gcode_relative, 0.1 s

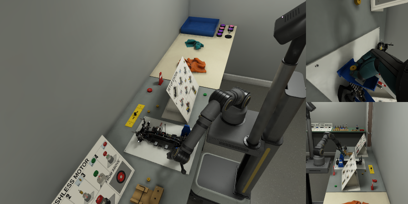R 305 340 48, -25 -57 -78, 95 0 -31, 5, tips 13 26 104, 13 52 105, 6 37 60. Base. Camera 133 944 1066, 32 -66 -68, -92 -39 -6

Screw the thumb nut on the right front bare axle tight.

G91 G1 X-0.2 Y0.1 Z0.4 A0.1 B-3.1 C0.0 S0.0
